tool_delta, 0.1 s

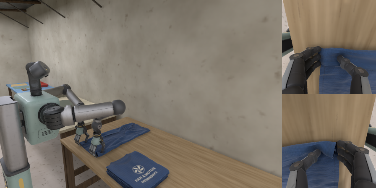R -327 780 1212, -1 100 0, -68 -1 -73, 44, tips 0 -32 145, 23 30 146, 0 30 147, -23 30 146. L -503 783 1380, 1 100 -1, 70 1 71, 43, tips 0 31 145, 23 -30 147, 0 -29 146, -23 -30 147. Base. Camera 804, 0 24 97, 100 -1 0

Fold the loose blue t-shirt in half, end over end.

R500500502500500500496t500503500i500498500m500498500r500498500 L500500502500500500498t500498501i500503500m500502501r500502500
